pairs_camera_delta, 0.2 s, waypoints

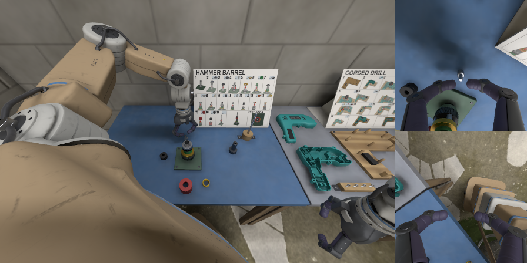R 336 259 360, 0 67 74, -58 60 -55, 46, tips 0 -32 130, 0 31 131. L -59 15 657, 0 67 74, 87 -37 33, 18, tips 0 18 130, 0 -17 130. Base. Head 43 48. Camera 541, 0 -67 -74

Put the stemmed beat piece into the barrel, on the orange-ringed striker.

R: grip=-1 thumb thumb_x=+0 thumb_y=+0 thumb_z=+0 index index_x=+0 index_y=+0 index_z=+0 | L: position x=+0 y=+7 z=+7 grip=-1 thumb thumb_x=+0 thumb_y=-3 thumb_z=+0 index index_x=+0 index_y=+2 index_z=+0 | head pan=-0.1 tilt=+0.0
